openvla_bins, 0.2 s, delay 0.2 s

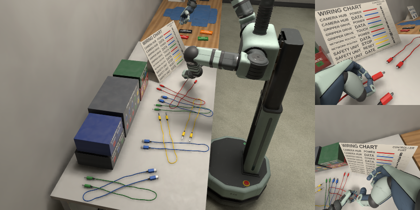R 174 -529 1732, -7 95 -30, -55 21 81, 14, tips 14 20 91, 14 58 92, 5 37 62, -8 34 56. L 217 -190 1805, 32 32 89, 84 34 -42, 0, tips 14 -30 91, 16 -44 92, 5 -38 53, -8 -35 48. Base. Camera 1867, -1 -76 -65

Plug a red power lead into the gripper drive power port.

128 128 128 128 128 128 45 128 128 128 128 128 128 128 128 128 128 128 128 135 126 103 128 147 144 0 128 128 128 128 128 128 128 128 128 128 128 128 128 128 128
